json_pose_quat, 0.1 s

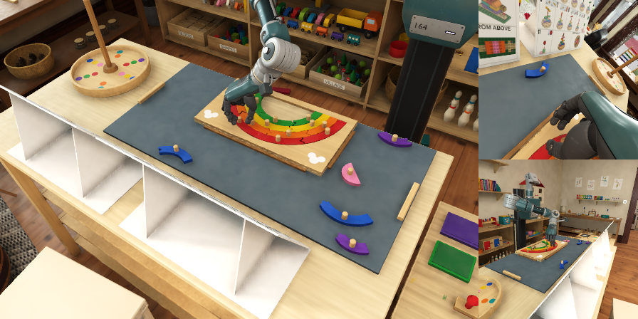R 546 -332 84, 0 1 -100, 37 -93 -1, 21, tips 15 29 125, 24 65 126, 7 65 126, -9 40 66, -21 39 60. Base. Camera 1189 148 780, -54 -42 -73, -56 83 -6
{"arm": {"position": [0.546, -0.332, 0.084], "rotation": [0.004, -0.982, -0.188, -0.003], "gripper": 0.021, "thumb": [0.015, 0.029, 0.125], "index": [0.024, 0.065, 0.126], "middle": [0.007, 0.065, 0.126], "ring": [-0.009, 0.040, 0.066], "little": [-0.021, 0.039, 0.060]}, "base": [0.000, 0.000, 0.000]}

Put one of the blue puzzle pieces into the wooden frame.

{"arm": {"position": [0.592, -0.372, 0.084], "rotation": [0.004, -0.986, -0.166, -0.005], "thumb": [0.015, 0.028, 0.125], "ring": [-0.009, 0.040, 0.065]}}
